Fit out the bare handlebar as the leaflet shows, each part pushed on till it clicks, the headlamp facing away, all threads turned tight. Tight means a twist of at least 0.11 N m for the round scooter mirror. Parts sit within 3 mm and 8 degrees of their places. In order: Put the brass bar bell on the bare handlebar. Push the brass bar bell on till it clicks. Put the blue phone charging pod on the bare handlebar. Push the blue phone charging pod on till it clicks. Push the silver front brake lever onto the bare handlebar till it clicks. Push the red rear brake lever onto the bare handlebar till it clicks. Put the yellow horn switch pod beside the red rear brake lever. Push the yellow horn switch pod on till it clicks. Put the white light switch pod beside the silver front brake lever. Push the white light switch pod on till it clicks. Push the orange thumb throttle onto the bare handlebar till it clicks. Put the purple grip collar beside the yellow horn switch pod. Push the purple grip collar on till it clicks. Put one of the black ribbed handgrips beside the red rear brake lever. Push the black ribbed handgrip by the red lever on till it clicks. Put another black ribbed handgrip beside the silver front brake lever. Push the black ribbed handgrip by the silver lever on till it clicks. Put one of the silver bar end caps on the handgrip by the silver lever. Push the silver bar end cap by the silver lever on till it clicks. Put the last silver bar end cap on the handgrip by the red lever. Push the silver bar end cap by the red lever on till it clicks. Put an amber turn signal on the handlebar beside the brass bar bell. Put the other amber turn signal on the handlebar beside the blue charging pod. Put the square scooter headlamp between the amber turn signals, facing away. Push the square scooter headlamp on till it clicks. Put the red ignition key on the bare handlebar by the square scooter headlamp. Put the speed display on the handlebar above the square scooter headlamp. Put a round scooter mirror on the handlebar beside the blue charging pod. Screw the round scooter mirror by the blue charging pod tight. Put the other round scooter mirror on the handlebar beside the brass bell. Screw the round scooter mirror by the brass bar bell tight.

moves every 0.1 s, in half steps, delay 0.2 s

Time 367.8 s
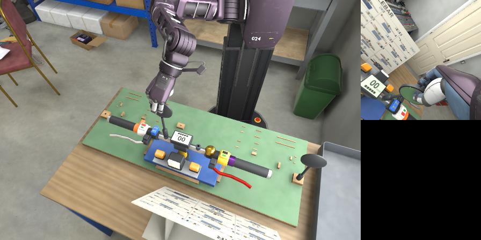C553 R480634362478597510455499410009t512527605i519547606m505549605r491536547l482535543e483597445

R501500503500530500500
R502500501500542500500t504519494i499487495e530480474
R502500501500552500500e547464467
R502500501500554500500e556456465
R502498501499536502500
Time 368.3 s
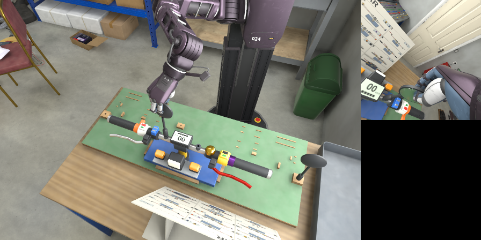C553 R480634362481597515432498427009t511527605i521547606m505550605r491536547l482535543e489592440

Rt506519493i496489495m499492497
R503500504500502500500
hold
hold
Rt503510498i499493498m500496499
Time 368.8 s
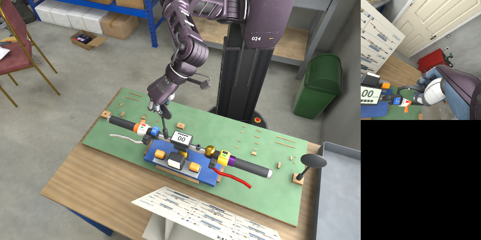C553 R480634362484597518421498438009t511527605i520547606m505550605r491536547l482535543e494588437

Rt500499500i500499500m501500500
Rt500498500i500502500m500502500
Rt500496500i500505501m500504500
Rt501491499i501512499m499507499r500500501l500500501
Rt501480499i499520498m500517499r500499504l500499503
Rt501472499i500528499m500529500r500499503
Rt501474499i499530498m500526501r500499505l501499504
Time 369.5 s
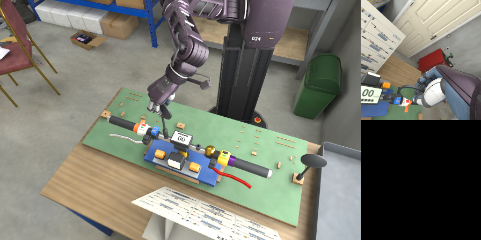C553 R480634362484597518421498438019t511523605i521553607m505555606r491536547l482535543e494589437

Rm500519500r500499504l501499503
Rm500510499r500499504l501499503
Rt500496499r500500502
hold
Rr500500501l500500501
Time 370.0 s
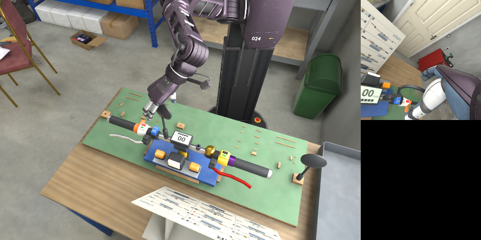C553 R480634362484597518421498438081t513492604i520589604m505587606r491534554l482533548e494589437

Ri500500501
R502498505499496497500
R499494517500480487500i500499501
R494490531499464475500e450508558
R492490540499456469500e444516567
R492490540501454470500e448524557
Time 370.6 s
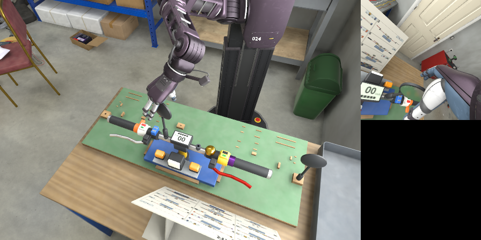C553 R479634365490598516430504429081t512489603i520589604m505589605r492534555l482532550e489589442

R495490535504454469500e457528544
R498492537507460472500i500501500
R509496546506476483500
R524498551503490493500
R546498539
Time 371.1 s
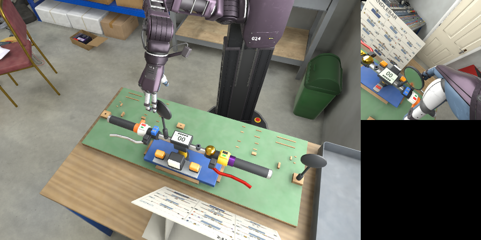C553 R478632373507598518460520411081t512489603i520589604m505589605r492534556l482532550e480594452

R560498517i501495502
R560496484i501496502
R545498457i501498501
R512500442i501500500e531484453
R483504443i500501499e527492457
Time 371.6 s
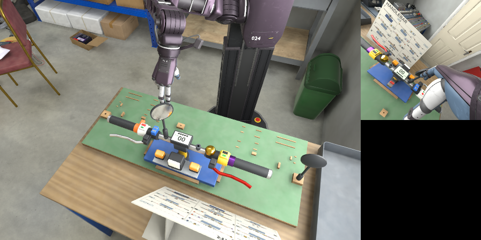C553 R489631378508598519461521410081t512489603i520588605m504588606r492534556l482532550e478594456

R455504463m501504499
R443500491m500504499
R446498525
R466498548m499503500
R496498560
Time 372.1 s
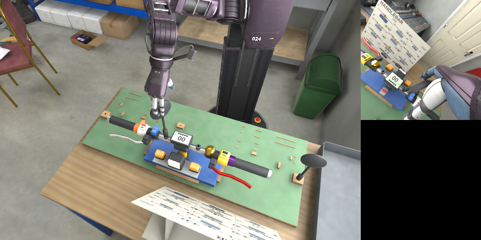C553 R482632368508598520462521410081t512489603i520585605m506590605r492534556l482532550e483593448

R524498558i499502499m499498500
R549498537m500498500e491498529
R563498508m500498500e505488503
R558498475i502502499e521480474
R538498452e527482457
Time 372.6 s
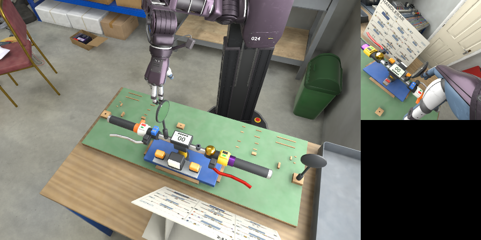C553 R485632380508598519461521410081t512489603i518587605m505590605r492534556l482532550e477595458

R505500443m501501500e529488452
R477502445
R453502469i500503499m500504499
R444500498m500504499
R450498532
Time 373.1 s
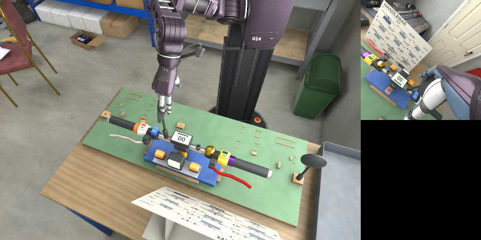C553 R486632368508598520462521410081t512489603i520586605m506588605r492534556l482532550e483593448

R471498553m499502500
R503498559
R531498552m499499501
R554498530m500498500e493494523
R561498502m500498500
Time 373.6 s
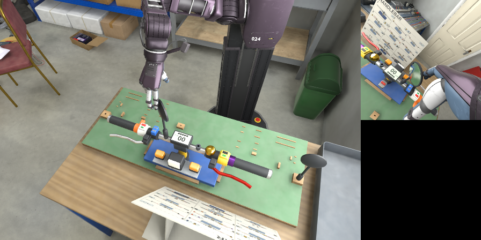C553 R479632377508598519461521410081t512489603i519591604m505592605r492534556l482532550e478596455

R554498470
R531500448
R499500442
R471502449m502504499
R450502474m500505499
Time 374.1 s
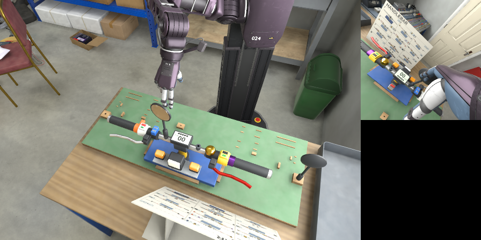C553 R490631373508598519461521410081t512489603i520588605m505586606r492534556l482532550e480593453

R443500504
R454498536m499504500
R476496555e471508553
R509498560m499499501
R538498551m499498500
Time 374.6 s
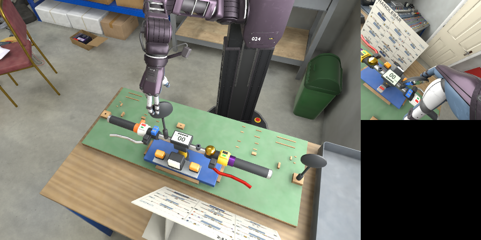C553 R478632373508598519462521410081t512489603i520590604m506592605r492534556l482532550e479595453

R557498525
R562498496m500498500
R548498463
R529500447
R514500460
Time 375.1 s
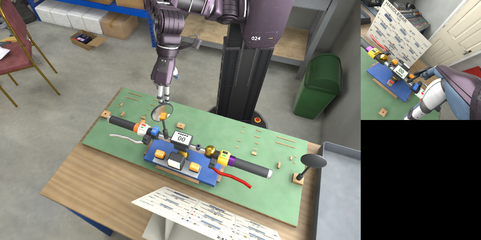C553 R489632377508598519461521410081t512489603i519587605m504588606r492534556l482532550e479594455

Rm501504499
hold
Rm500503499
hold
hold
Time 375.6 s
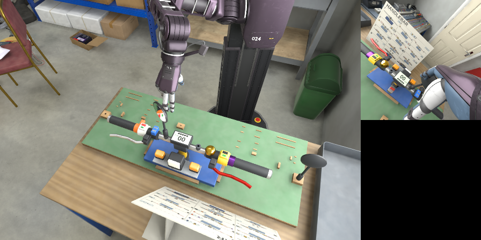C553 R491632372508598520462521410081t513489603i520588605m506589605r492534556l482533550e482593450

R500500500m499502500
hold
R500500500
hold
hold
hold
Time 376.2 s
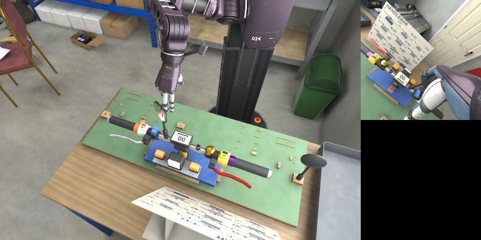C553 R491632372508598519462521410081t513489603i520588605m506591605r492534556l482532550e481593450

R482500483
R466500469m498500500e515500474
R471500473e514498480
hold
R502498501m499501500
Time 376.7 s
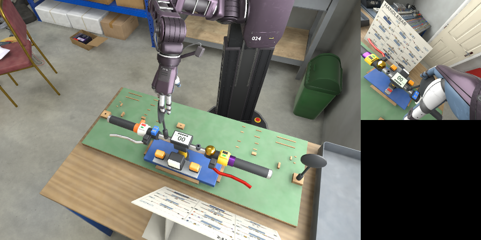C553 R487632369508598520462521410081t513489603i520588605m506589605r492534556l482533550e483593448

hold
R504498502
hold
R490500502m500499500
R476498504m501499500
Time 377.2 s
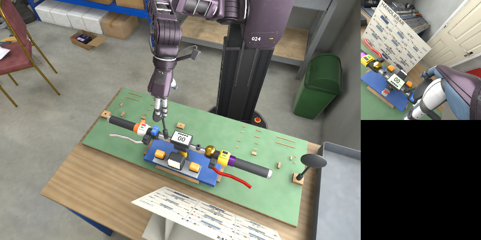C553 R486632367508598519462521410081t513489603i520588605m504591605r492534556l482532550e484593447

R468498511
R469498519m500499500
R477498529
R486498533
R495500533m499498500
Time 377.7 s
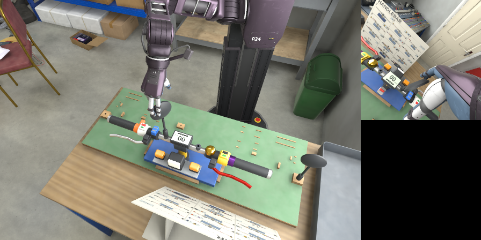C553 R480632369508598519462521410081t513489603i520588605m506591605r492534556l482533550e482594448

R502500528
R509498524
R510498525i499495502m500497501
R510498520i499493503m500496501
Ri499490504m500494502
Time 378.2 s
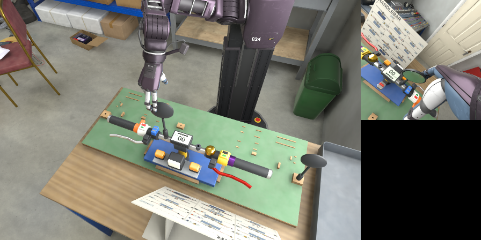C553 R478632375508598519462520410081t512489603i521595602m505593604r492534556l482532550e478596455

R507498512i499488505
Ri499486505m500493502
Ri499484506m500492502
Ri499483506
R505498504t500515501i500489504m500496500
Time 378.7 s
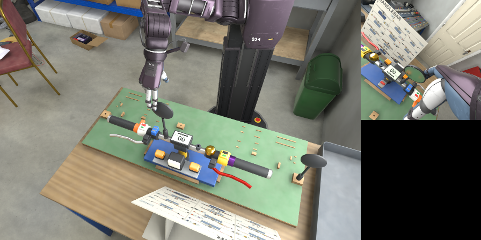C553 R478632376508598519461520410081t512489603i520597601m505593605r492534556l482532550e477596456

R500500496t500517501i500492503m500497500
R496500485i500493503m500498500
R493498477t500512500
R493492472t500514500e518490471
R496480476i500490503m500493501r500500499e519484478
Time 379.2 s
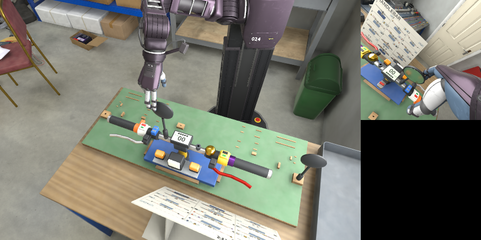C553 R477632374508598519461521410072t512506604i520591603m505590605r492534556l482533550e479596452

R504470482t501510499i500488502m500491501r500500498l500501499
R516468485497500501500t500504500i500493500m500491500r500500501l500501500
R535474483i500492499m500489499r500500501
R561482478496500498500i500492499m500489499l500500501
R586492472495500497500i500489500m500488500
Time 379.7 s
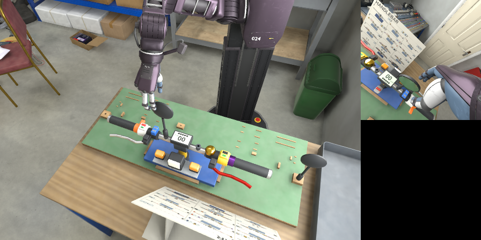C553 R477627369508598519462521410047t513520604i520578606m505581606r492534555l482533549e483593448

R608502469493502497500i500489500m500488500e527480480
R622512467493502497500i500488500m500488500
R628518468491502496500t502518495i499492499m500493498r500500499l501500499
R625526469492500494500t500499500i500497500m500497500r500500499l501500500
R622530471490500493500t501511497i499493498m500494498l500500499e539490463
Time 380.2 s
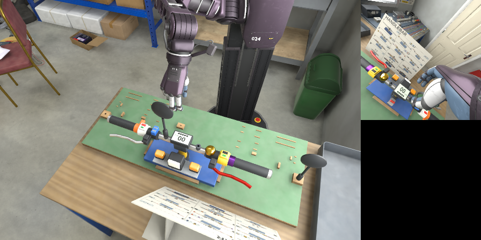C553 R502627361510598514461517409029t512520604i520562606m505561605r492534556l482533550e492588440

R622536471489502495500t499491502i500499500m500499501r500500501l500499500
R622538471489502495500
R621540469489500495500i501503501e546516449
R621542469490500493500
R619544468490500493500
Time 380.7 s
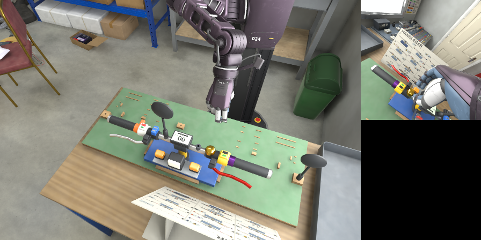C553 R533635353515599506461511409024t512522604i519558605m505558605r492534556l482532550e503587430

R619540468489500495500
R621538469489500495500e581514454
R623536470489502495500e589516456
R621534469489502495500e587530457
R623532470491500496500e589546458
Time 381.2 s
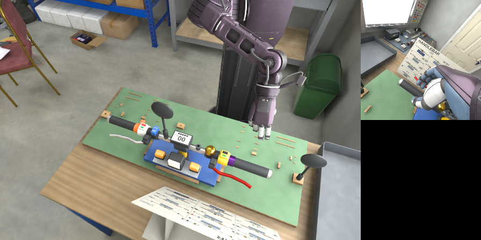C553 R563646344519598497461505408027t512520605i520559605m505559605r492534556l482532550e522592417

R618532470493500497500e593548467
R608532473493500497500e594544474
R590530478e581542483
R565528484495500497500e557544487
R537522491e531538490
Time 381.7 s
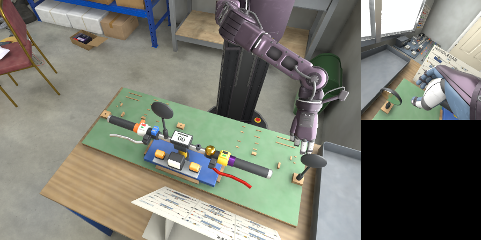C553 R592655336523597491461501408027t512520605i520559605m505559605r492534556l482532550e545603409

R517512497e512526494
Re502514496
hold
hold
R499500502
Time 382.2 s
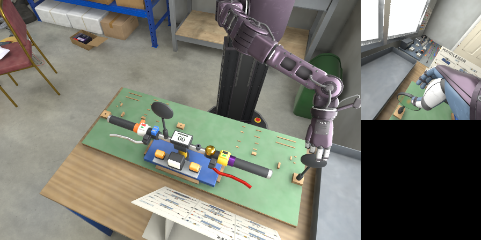C553 R599658334524597490461500408027t512520605i520559605m505559605r492534556l482532550e549609408

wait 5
R503498504
hold
hold
hold
R503526504e494530493
R504552502500498500500e494550490
R504562500e498554490
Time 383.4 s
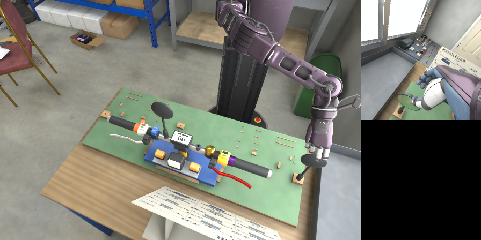C553 R599660334523597490461500408027t512520605i520559605m505559605r492534556l482532550e549610408

R504550500e501544494
R505528504e500528496
hold
R501500503
hold
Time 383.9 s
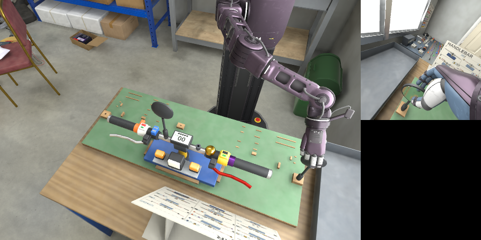C553 R600670334524597490461500408027t512520605i520559605m505559605r492534556l482532550e548619406

hold
hold
R502500501t500506500i500495500m500495500
hold
R502502501i500495500m500495500
Rt500505500i500495500m500495500
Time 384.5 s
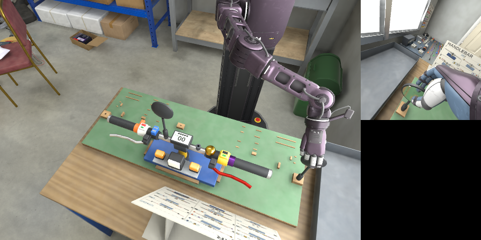C553 R600671334524597490461500408019t512524605i520556605m505555605r492534556l482532550e548620406

Rt500504500i500495500m500495500
Rt500504500i500495500m500495500
Rt500500499i500496500m500500499
Rt501508498i499497499m500497499r500500499l500501500
Rt502515495i498495498m500495497r500500497l500501498
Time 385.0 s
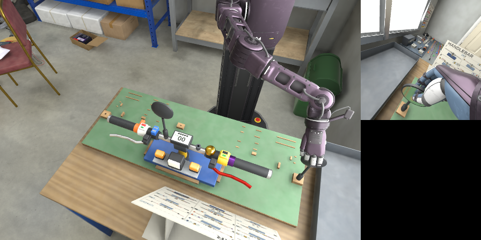C553 R600671334524597490461500408012t512526605i521550606m505551606r492534556l482532550e548620406

Rt502520493i498493497m499492497l501500498
Rt502518493m499492496l501500498
Ri499491496m499491496r500500498l501500498
Rr500500498
R501494503i499491497r500500498l500500498
R501478503
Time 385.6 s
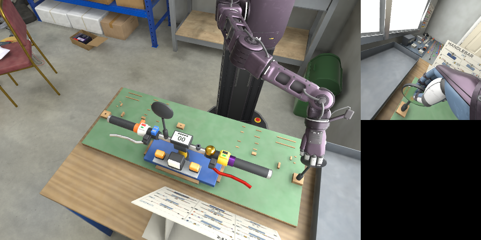C553 R600671334524597490461500408009t512529604i520551605m505551605r492534553l483533547e548620406

R498462504r500500498l500500498
R490456506
R476460509
R450458512t502517494r500501498l500501499
R426454516e422464510
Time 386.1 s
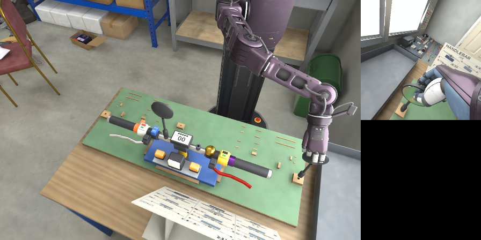C553 R599665334524597490461500408009t512529604i520550605m505551605r492533550l482533545e547617407

R408454521e408462516
R402454525e405464524
R401450526
R403446527r500501499l500501499
R408442525
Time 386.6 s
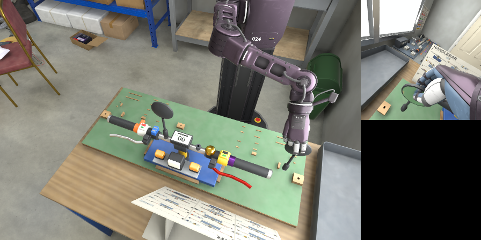C553 R578654339524597489461499408009t512529604i520550605m505550605r492534548l482534544e523607411

R410438526
R413434525e435470544
R413432525r499501499
R411434524
R409440523e450472549
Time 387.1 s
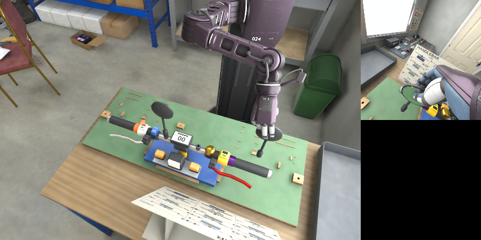C553 R554639344524597490461500408009t512529604i520550605m505550605r492535547l482535543e504601422

R404450521e452476550
R400460519e452492546
R397476516e452508541
R394490514e455514539
R400504510500502500500
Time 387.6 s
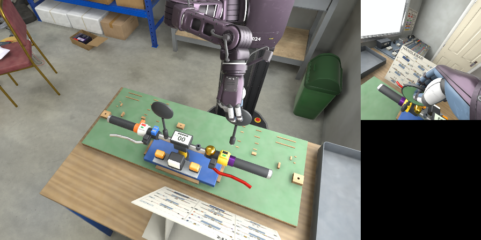C553 R532627349524597490461500408009t512529604i520550605m505550605r491536547l482535543e494597431

R414514508
R442520506
R468522502501500503500
R488514503
R499504502
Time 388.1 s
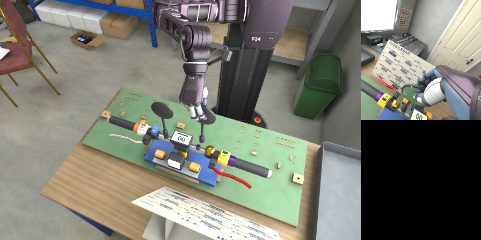C553 R508629351524596490461500408009t512529604i520550605m505550605r491536547l482535543e484603439

hold
hold
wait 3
R505498503
hold
R504498502
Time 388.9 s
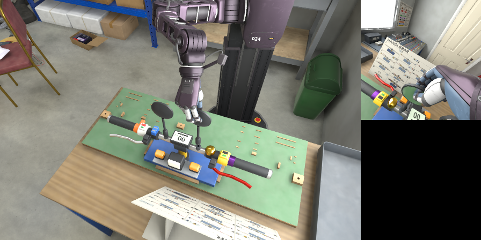C553 R507630351523597490461500408009t512529604i520550605m505550605r491536547l482535543e484603439

hold
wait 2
R504500502498504499500
R505502503497506501500
hold
R503502504
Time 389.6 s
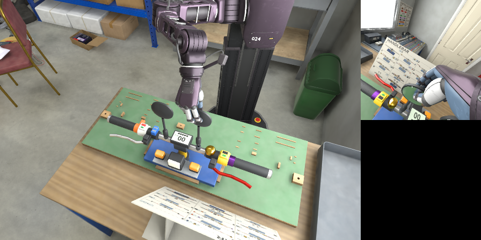C553 R508630351523597490460500408009t512529604i520550605m505550605r491536547l482535543e484603439

R501502503
hold
hold
hold
hold
